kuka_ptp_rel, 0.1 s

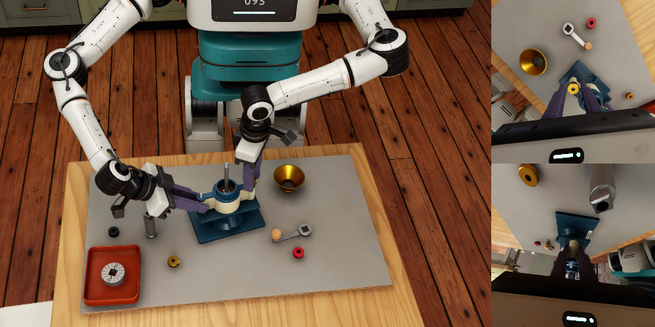R joints 64 44 -82 73 -54 71 -94, 464 -133 106, -23 72 -66, -95 -30 0, 22. L joints 96 10 -107 92 -84 74 148, 426 -8 147, 0 0 -100, 92 -38 0, 36. Torso joints 386. Base. Camera 1342 -95 1254, -66 5 -75, 4 100 3

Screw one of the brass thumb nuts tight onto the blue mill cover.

R: GRIP(0.3)
L: PTP_REL {A1 0.07, A2 0.08, A3 -0.07, A4 0.10, A5 -0.05, A6 -0.11, A7 3.40}
L: GRIP(0.3)
